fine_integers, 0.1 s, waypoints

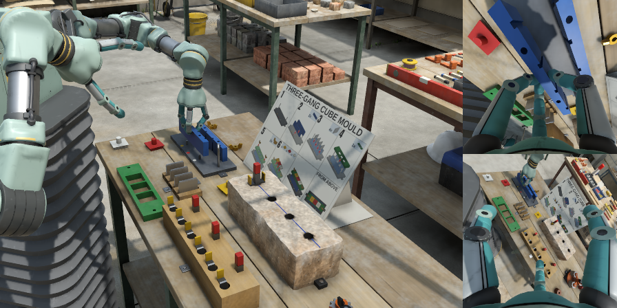R 359 -67 467, 19 79 -58, 97 -23 2, 142, tips 0 -82 147, 71 41 147, -71 41 147. L 345 445 98, -7 -6 -100, 76 64 -9, 9, tips 0 23 147, 5 -5 146, -5 -5 146. Base. Camera 833 -959 831, -21 85 -49, 97 24 0
35868,-6725,46652,-18580,-14896,-9774,14210,0,-8182,14668,7069,4080,14674,-7069,4080,14674,34476,44492,9777,-13075,-28118,1291,859,0,2316,14681,480,-470,14623,-525,-465,14588,0,0,0

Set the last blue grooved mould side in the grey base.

35781,-6789,46669,-18567,-14897,-9798,14210,0,-8180,14669,7068,4079,14675,-7068,4079,14675,34483,44455,9223,-13122,-28116,1212,2285,0,-499,13136,-2316,1329,12029,2194,1283,11990,45,12,-2
